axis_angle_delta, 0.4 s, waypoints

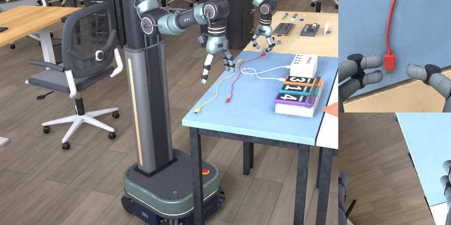R 544 -237 234, 0 0 -100, 0 100 0, 126, tips 0 -75 146, 12 74 147, -12 74 147. L 204 548 31, -13 0 -99, -99 -1 13, 28, tips 0 23 130, 12 -22 130, -12 -22 131. Base. Camera 1496 -1388 839, -65 61 -45, 71 70 -7

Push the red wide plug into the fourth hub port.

right position: 0.0 0.0 0.0; rotation: 1.00 -0.01 0.05 0.1; index: 0.0 0.0 0.0; middle: 0.0 0.0 0.0
left position: 0.4 -0.1 -3.1; rotation: -0.22 0.08 0.97 0.3; gripper: 2.8; thumb: 0.0 0.0 0.0; index: 0.0 0.0 0.0; middle: 0.0 0.0 0.0
base: 0.0 0.0 0.0
